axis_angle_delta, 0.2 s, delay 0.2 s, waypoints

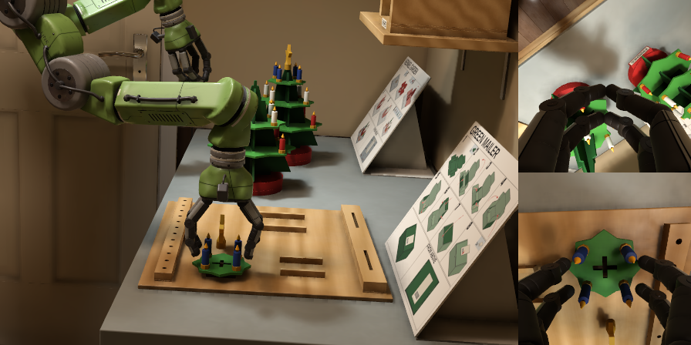R 388 -498 56, -1 0 -100, -93 36 1, 75, tips 18 -46 146, 18 46 147, -18 45 147, -18 -46 146. L 542 198 236, 42 0 -91, 76 55 35, 0, tips 18 7 146, 18 -6 146, -18 -6 146, -18 7 146. Base. Camera -78 -1837 578, 35 90 -26, 93 -35 6

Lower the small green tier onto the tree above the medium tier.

right position: -0.1 -0.1 -1.3; rotation: -0.40 -0.44 0.80 0.8; gripper: 7.6; thumb: 0.0 0.0 0.0; index: 0.0 -0.1 0.0; middle: 0.0 0.0 0.0; ring: 0.0 0.1 0.0
left position: 0.1 0.0 0.0; rotation: 0.01 0.92 -0.39 0.8; thumb: 0.0 -0.3 -0.1; index: 0.0 0.3 -0.1; middle: 0.0 0.3 -0.1; ring: 0.0 -0.4 -0.1
base: 0.0 0.0 0.0
